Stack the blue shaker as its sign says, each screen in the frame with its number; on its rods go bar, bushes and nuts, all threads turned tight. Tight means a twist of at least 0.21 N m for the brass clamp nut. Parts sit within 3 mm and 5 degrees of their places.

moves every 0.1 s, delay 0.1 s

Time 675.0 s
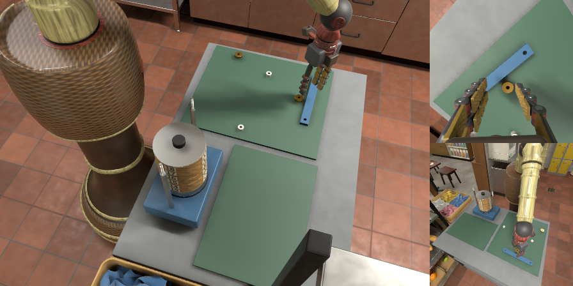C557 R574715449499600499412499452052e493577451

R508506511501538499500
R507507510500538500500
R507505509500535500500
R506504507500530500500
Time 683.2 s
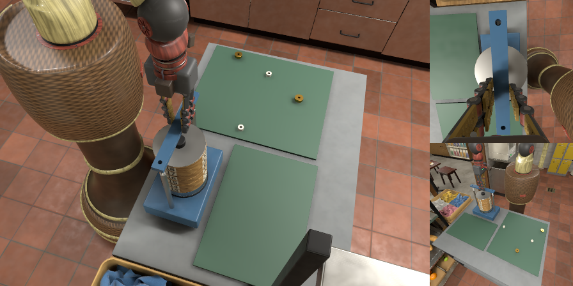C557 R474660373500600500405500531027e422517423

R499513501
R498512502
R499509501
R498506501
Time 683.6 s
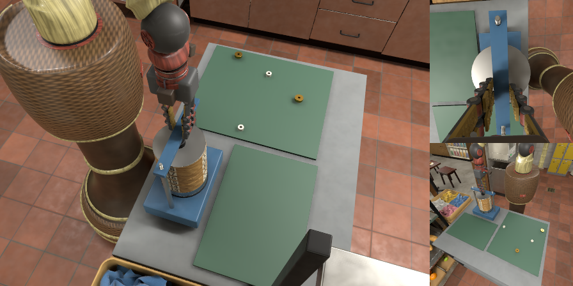C557 R474667373500600500405500531027e425519421

R498504501
hold
R499499501
hold
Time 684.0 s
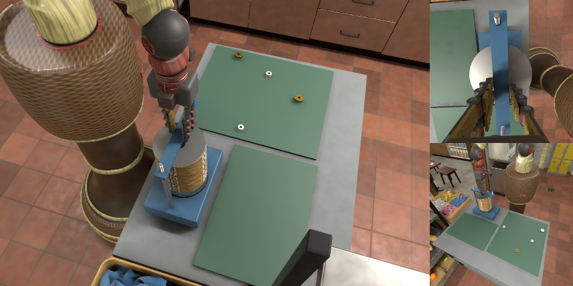C557 R474668373500600500405500531027e425520420

hold
R499500501500500500517
hold
hold
hold
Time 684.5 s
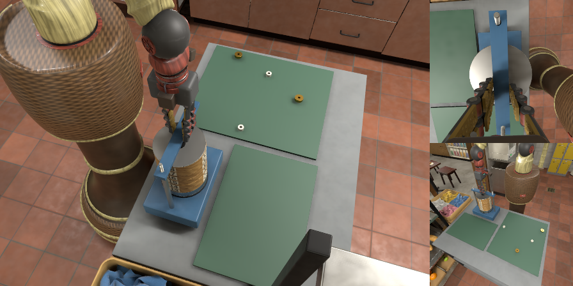C557 R474668373500600500405500531029e425520420

hold
hold
hold
hold
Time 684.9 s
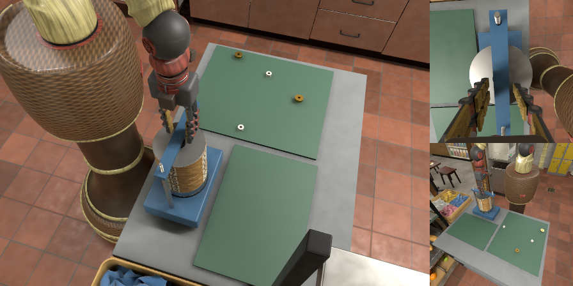C557 R474669373500600500405500531044e425520420

R499494501
R499488501
R502478500
R506468499
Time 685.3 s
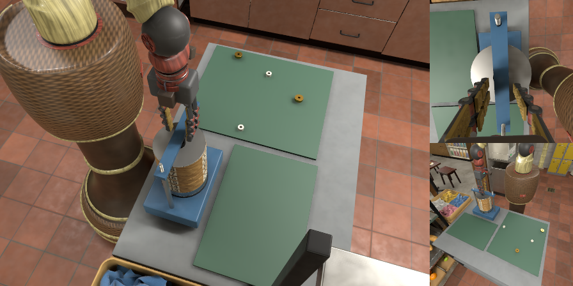C557 R475665373500600500405500531044e424518422

R518468496500500500496
R532479493
R542496495
R545512502500499500500
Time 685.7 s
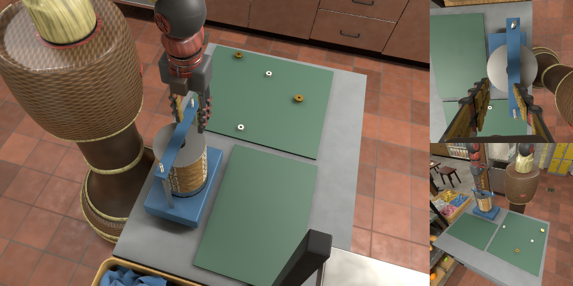C557 R487656370499600500405499531044e428518422

R539526514500496499500
R529537526500491499500
R520543535500488499500
R515546539500486498500
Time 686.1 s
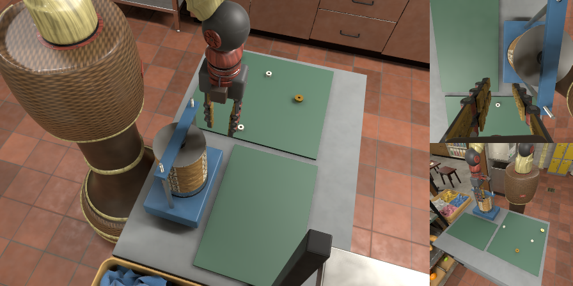C557 R501671379498600500402498520040e441526420

R514547540500486498500
R513548539500487499500
R514548539500487499500
R514548539500486499500
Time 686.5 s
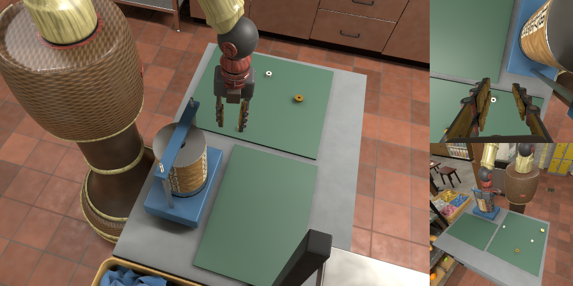C557 R507691395499600500400499501040e453536422

R512548539500486499500
R512547539500487499500
R511545537500487498500
R511541535500488498500
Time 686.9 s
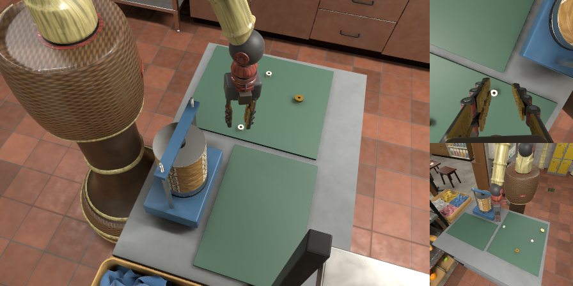C557 R513708408499600500401498485040e463546425

R508533528501490499500
R505521519501494499500
R501511510500497499500
R500503504
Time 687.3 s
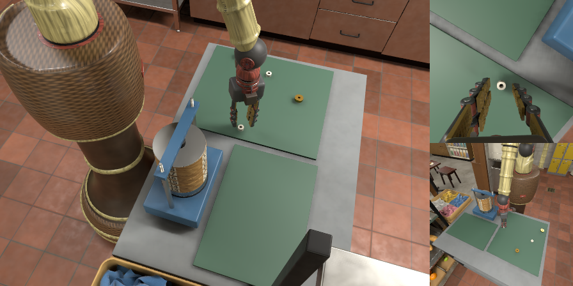C557 R516721418499600500404499473040e472556430

hold
hold
R497507502
R496515503500499500460
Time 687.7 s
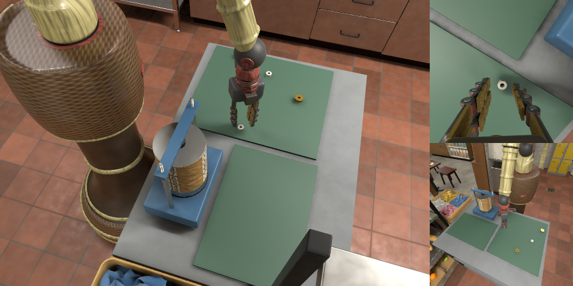C557 R517721419500600500404500472040e473557431

R496520503
R499517502
R498510501
hold
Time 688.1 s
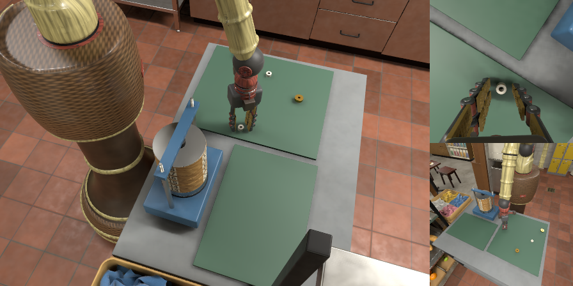C557 R516730420499600500404499472036e476564430

hold
R498498501
hold
hold
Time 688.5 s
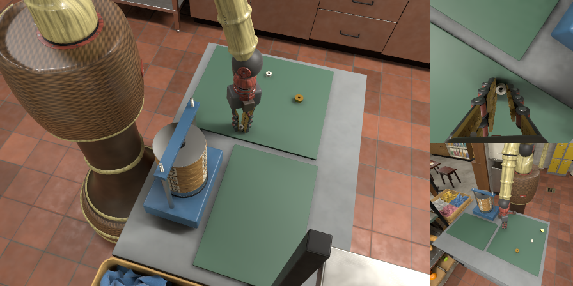C557 R515730419500600500404500472018e476564430

R499491501
R498481500
R495468492
R489458483
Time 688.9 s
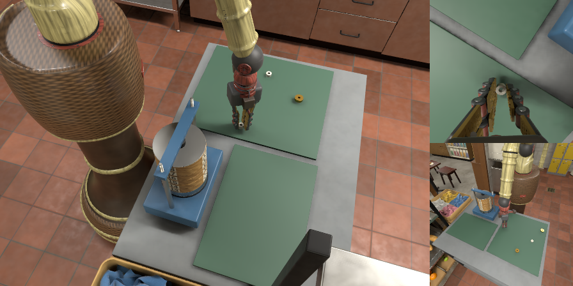C557 R515725419500600499404500472017e475561430

R483450473
R479448466
R478447463
R478448463
